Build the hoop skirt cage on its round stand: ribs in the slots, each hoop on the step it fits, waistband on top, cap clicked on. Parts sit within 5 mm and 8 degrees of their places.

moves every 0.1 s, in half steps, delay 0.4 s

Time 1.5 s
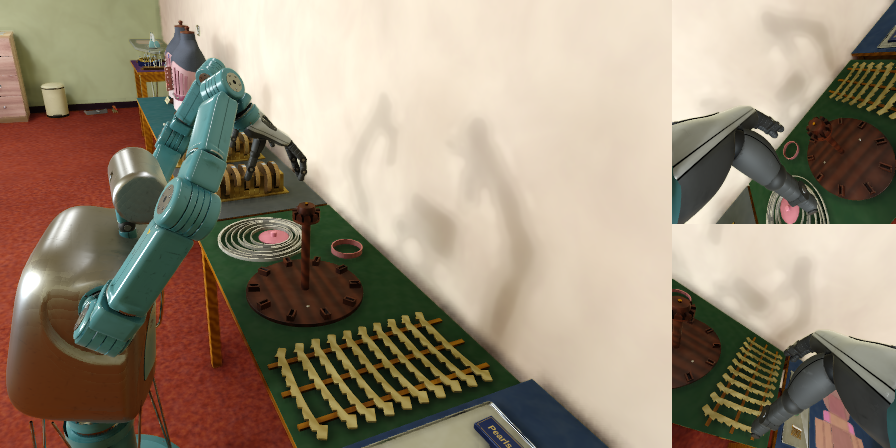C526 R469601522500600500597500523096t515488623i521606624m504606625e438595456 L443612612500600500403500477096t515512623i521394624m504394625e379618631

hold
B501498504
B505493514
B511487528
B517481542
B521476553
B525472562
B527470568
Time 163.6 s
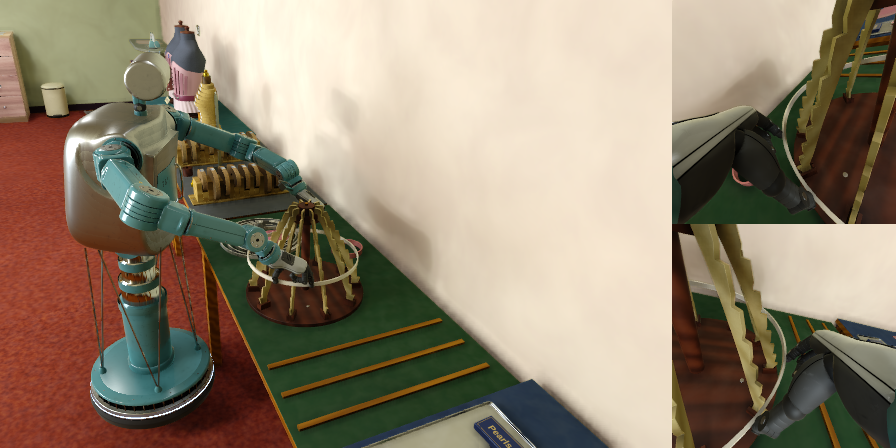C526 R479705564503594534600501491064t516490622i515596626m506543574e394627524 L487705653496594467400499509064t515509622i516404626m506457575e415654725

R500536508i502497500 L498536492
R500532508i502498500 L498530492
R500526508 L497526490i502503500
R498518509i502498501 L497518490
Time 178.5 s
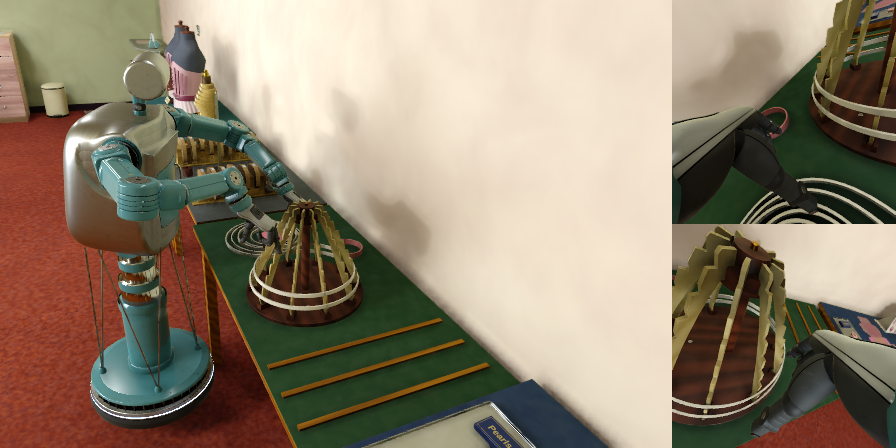C526 R449679587492598516593513466072t515488623i515606624m506543574e396618525 L471714685496594466401500513071t516512623i516394624m506457575e400646756

R467540599503504497500 L477508563500508500500
R468548597505502494500 L476510561500508500500
R472552596506500492500 L476508561500508500500
R473558593506498492500 L476508561500508500500
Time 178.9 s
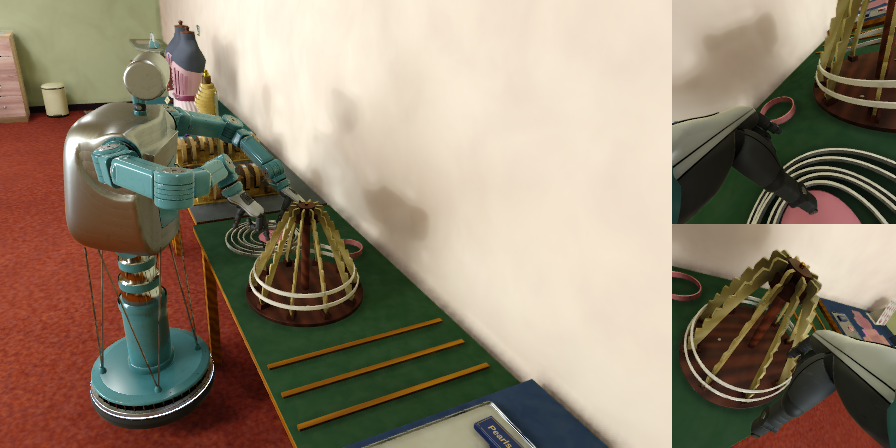C526 R440681609493599514590512459072t515488623i515606624m506543574e413619544 L466716699494594467402500519072t516512623i516394624m506457575e393642764

R474564589508498491500 L477508563500508500500
R475568585509496489500 L474508562501508502500
R474574581511496488500 L474508562501508502500
R473578577513494488500 L474510562500508500500
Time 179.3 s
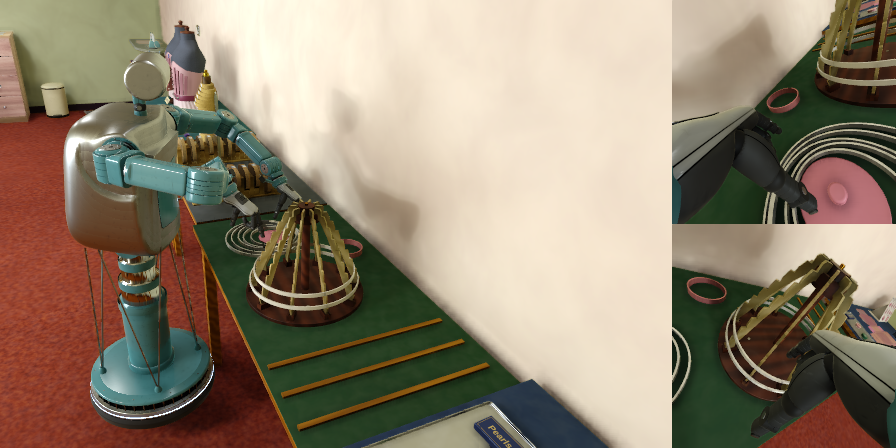C526 R433692630498598517591509458072t515488623i515606624m506543574e423628565 L460718712492594467403500524072t516512623i515394624m506457575e386639769

R475580570513494488500 L478512559500508500500
R478580561513494488500 L480516552500508500500
R483572542510494491500 L484524536
R491558526507496494500 L489530520
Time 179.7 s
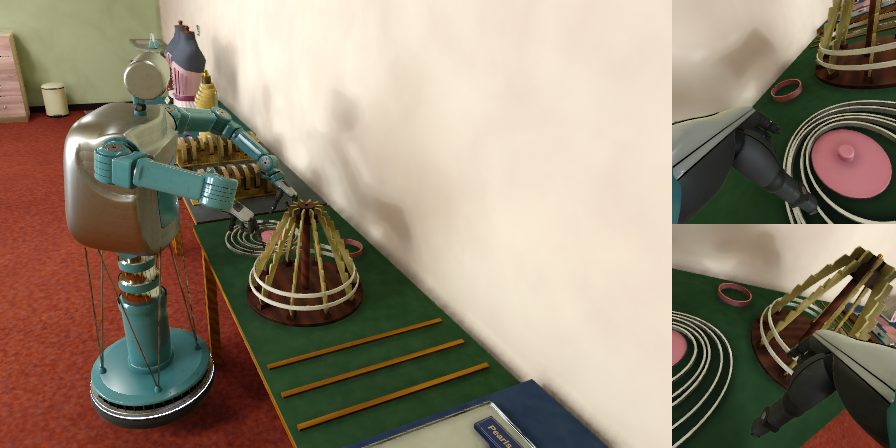C526 R428707648505597524592505461072t515488623i515606624m506543574e423642583 L455720725490594468404500530072t516512623i515394624m506457575e379640773

R495536512 L496524507500502500500
R499518502 L499516502
R500508500
hold
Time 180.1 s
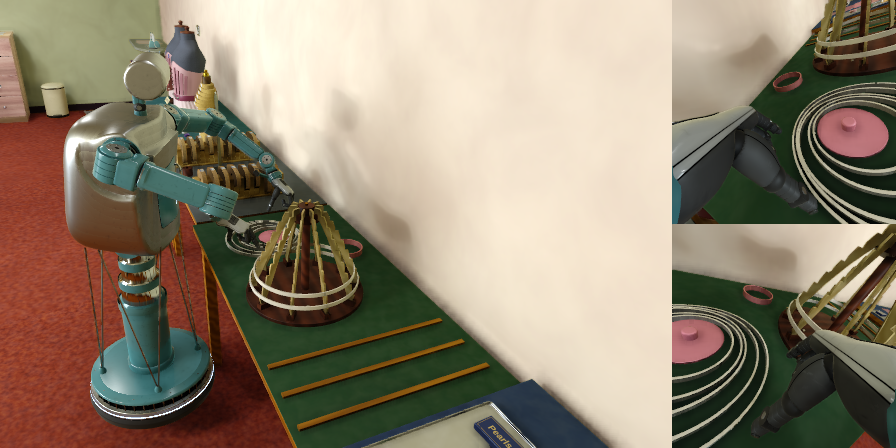C526 R424723660511594532594501465072t515488623i515606624m506543574e419653592 L451724735488594468406500533072t516512623i515394624m506457575e375642774

hold
hold
R500502500 L500504500
R502508499 L499508498
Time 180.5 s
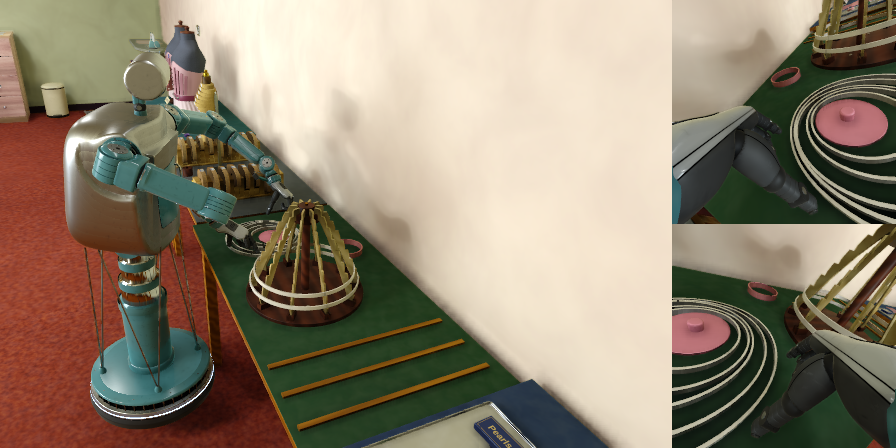C526 R424727661512594532594500466072t515488623i515606624m506543574e419655593 L451727736488594468406500534072t516512623i515394624m506457575e375644773

R501518502 L499518498e509504495
R501526504 L499526498
R502526506 L501528496
R502522508 L498524492
R504514507 L495514491
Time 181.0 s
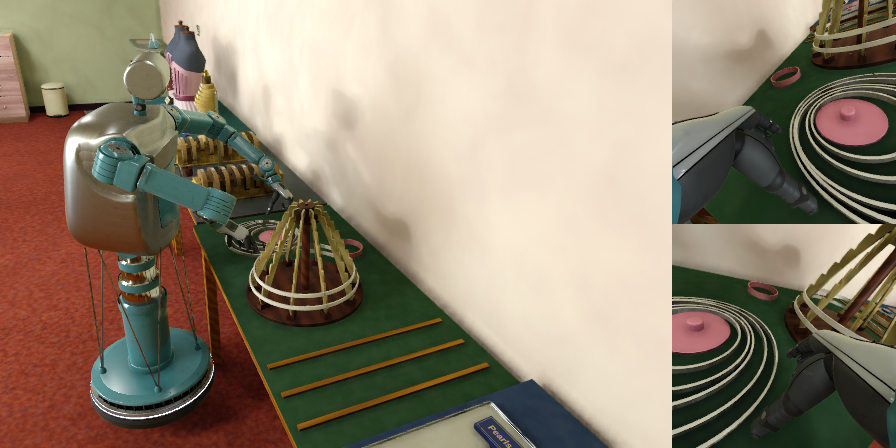C526 R424728661512594532594500466072t515488623i515606624m506543574e418655593 L451728735488594468406500534072t516512623i515394624m506457575e376644773

R505508509e490514501 L495506489
R503502512e489518499 L497502488
R503498510e491514498 L497500490
R502496506e498506499 L498496494
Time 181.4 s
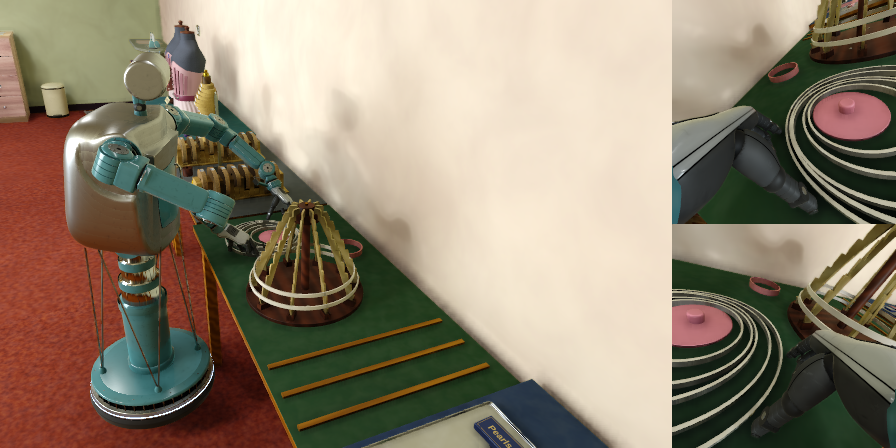C526 R424733663512594532594500466072t515488623i515606624m506543574e417658595 L450733734488594468406500534072t516512623i515394624m506457575e377647772

R501490504i501500500 L499490496
R501480502e509482503 L499482496
R501472502t502499500e514474504 L499472496
R501468502i502500500e511478501 L499468498
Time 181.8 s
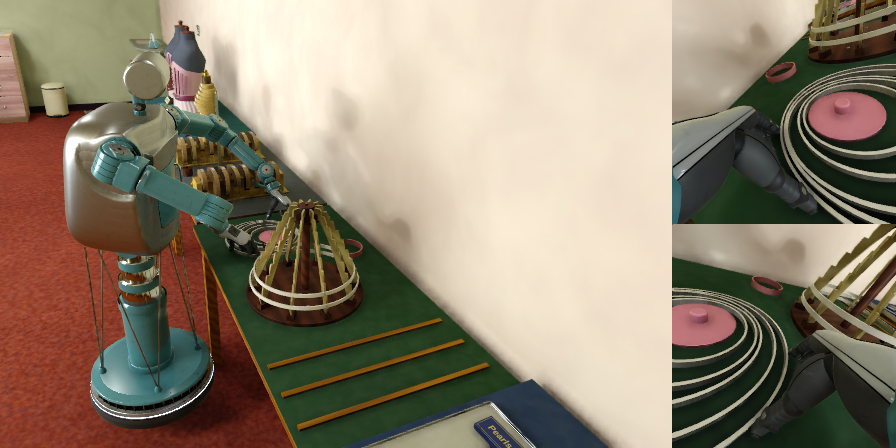C526 R425733665511594532594500466072t514488623i514606623m506543574e415661594 L450733733488594468406500534072t515512623i515394624m506457575e377646772

R501468502 L498470499
R501476502t502501501 L499478498
R501486502i502503499 L499488498t503499500i502500500
Rt503502501i503504499
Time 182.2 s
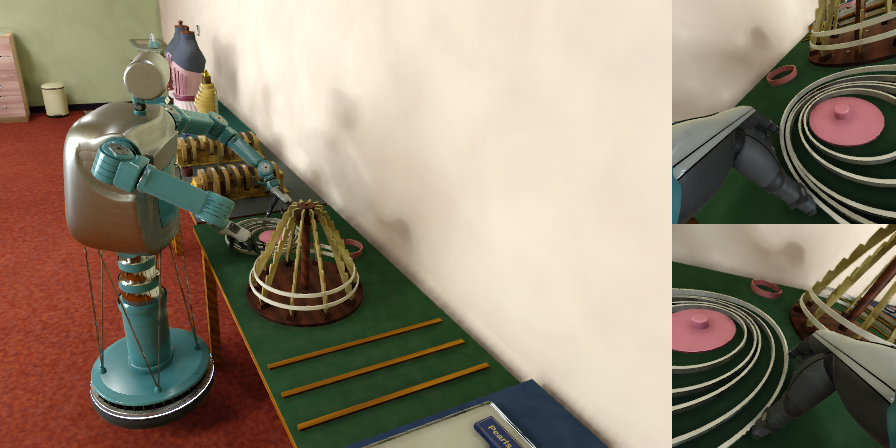C526 R425729665512594532594500465072t514487623i514605624m506543574e417657595 L450729732488594468406500534072t514513623i514394624m506457575e376643773

L499498496
Rt502502501i502504499 Lt503499501
Lt503498501
hold
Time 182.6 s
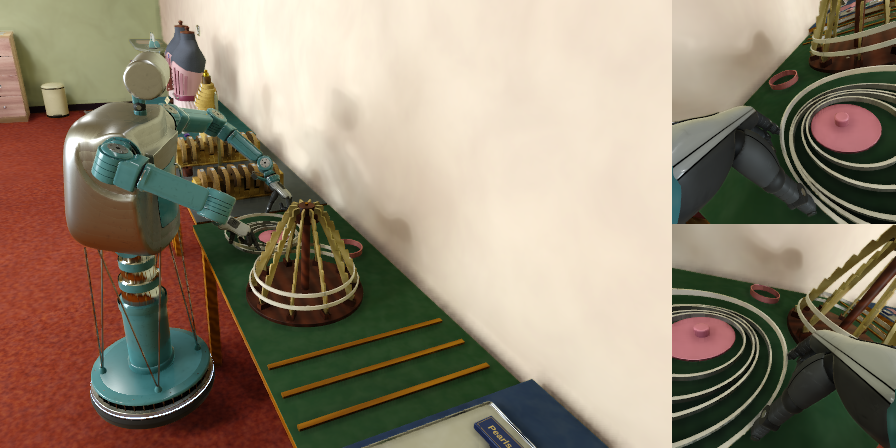C526 R425725665512594532594500465072t515487622i515603624m506543574e418655594 L450725733488594468406500534072t514513623i515395624m506457575e376641774

Li502497499
Lt503498500
Rt503501500i501499500
R502494501 L499496496t504498500
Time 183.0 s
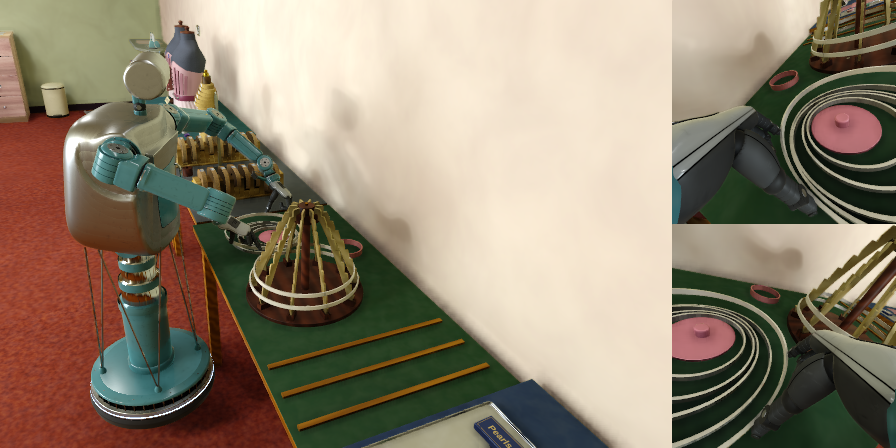C526 R425725665511594532594500466073t514488623i516607623m506543574e418655594 L450725732489594468406500534072t515513623i515396624m506457575e376641774

R504486499t504501501 L500488494t505498500
R508466493i501499501 L507468490t505497501
R515438487i501498501 L513440481t505496501i501498499
R522416481 L520418475t505496501i501498499
R526404476 L522406469t503496501
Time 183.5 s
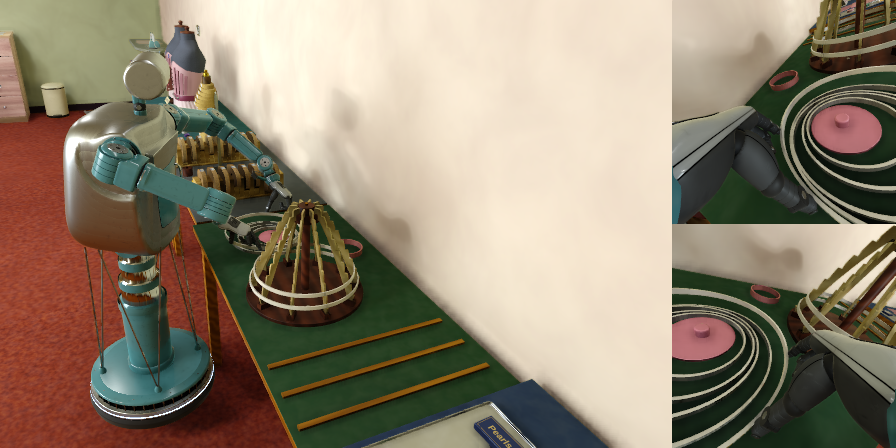C526 R425724664511594532594500466073t514488623i516607623m506543574e418654594 L450724732489594468406500534071t515512622i515395624m506457575e375641774

R526400469i502498501 L523402464
R528400467500498500500 L522402462
R529402462i502497501 L523402458501498502500e516468497
R529404458t504502500i501497501 L523404451e523470493
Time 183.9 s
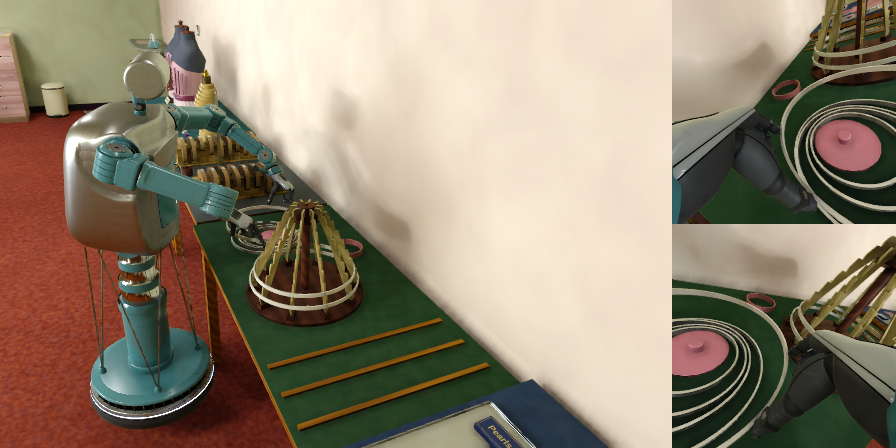C526 R428711661511594532594500466073t515488623i515607623m506543574e423644587 L453711729489594468406500534070t516510623i516395624m506457575e376634775

R528406452500498500500 L522406448498498501500e528474490
R529408450 L522408446498498501500e531476487
R530410445499496498500t505502501i501497501 L522410441500496500500e535474484
R531414441t504502501 L523414437i501498499e543472477
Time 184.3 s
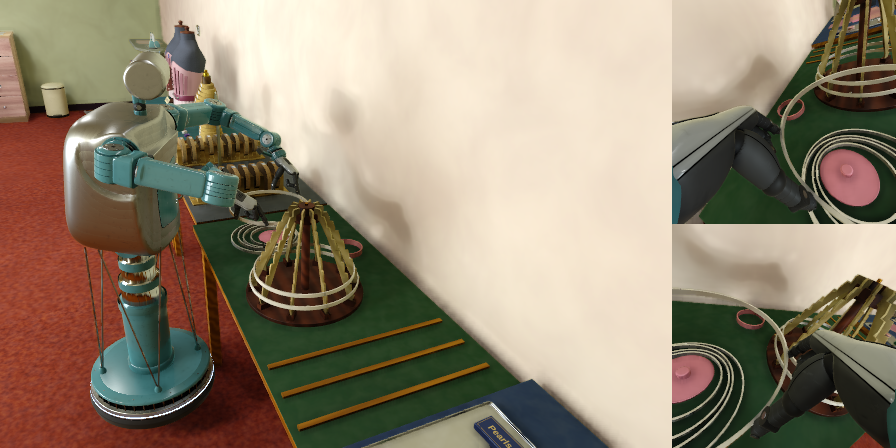C526 R434690653511594532594500466073t515487623i516606623m506543574e425631576 L458690721488594469406500533070t515510623i516395624m506457575e379628775

R533418434500496500500t504503500i501496501 L523418431498496501500e545470474
R534422432t504504500i501495501 L522422427498496501500t504498500
R536428425500496500500t505504501i501494502 L523428422500496500500
R537434420500494500500t503505501i502492502 L524434418499494498500t504498500
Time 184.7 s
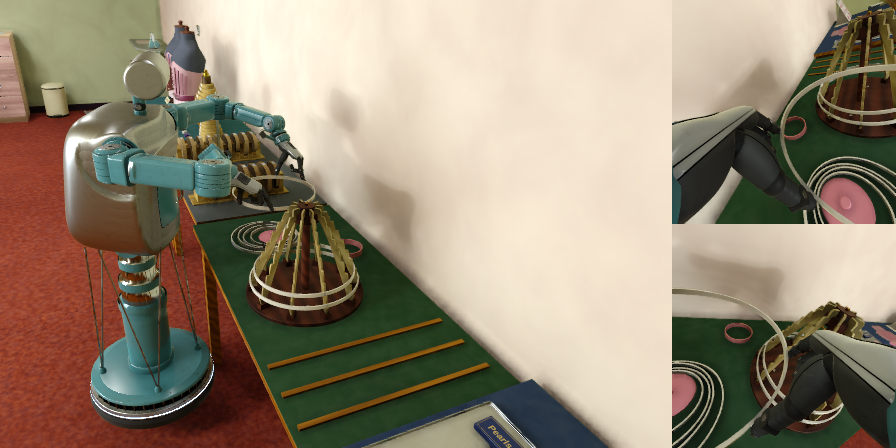C526 R440671641511594532595500468073t516487622i515606623m506543574e421618560 L463671710489594468405499531069t515510623i516395624m506457575e386623772

R540442415502492499500t505504501i502491503 L522444412499492498500i501498498
R542452410502492499500t503505501i502490503 L523452408500492500500i501497498
R545468405500490500500t505504501i502490503 L524466403498492501500e556470436
R548482402500490500500t500505501i502490503 L523482401498490499500i501496498e550472435
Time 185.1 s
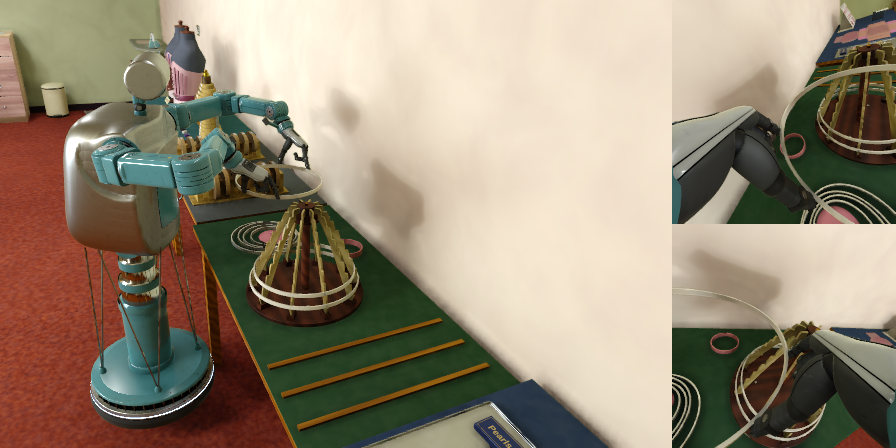C526 R448656626510594532596500471072t517487622i515604624m506543574e411611542 L468656695490594468404499529069t515509622i515395624m506457575e396617764

R551502404500488500500t502504501i502491502 L523502401499488498500i501496498
R552524408500488500500t500504501 L524522403500486500500
R552544416502486499500t504503501 L522542410498486501500i501495497
R551560427502486499500t503503500 L519560422498486499500
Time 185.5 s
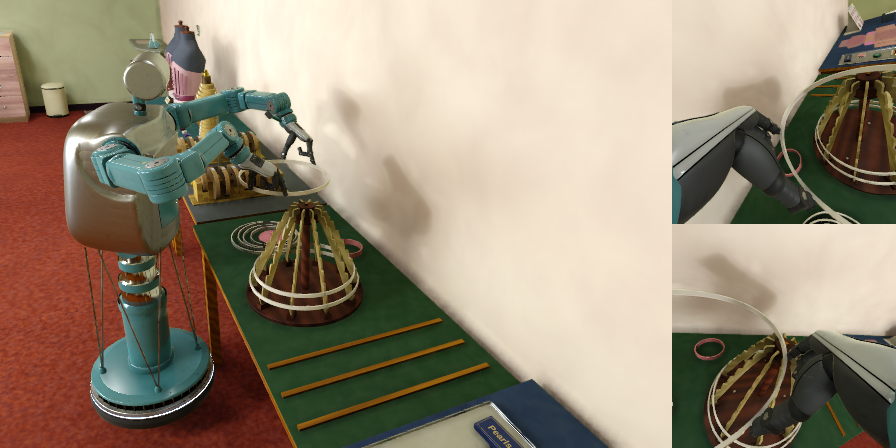C526 R457647606508594533597500477069t517488622i515600625m506543574e398612527 L474647677491594467403499523068t514509622i515394624m506457575e407611752

R548574438500486500500 L518574432499486498500
R547586449500486500500t501503501 L517584443499486498500e525530445
R544594460499488498500t503503501 L515592452498488499500
R540600472501488498500i503495501 L512596461498488499500i500496497
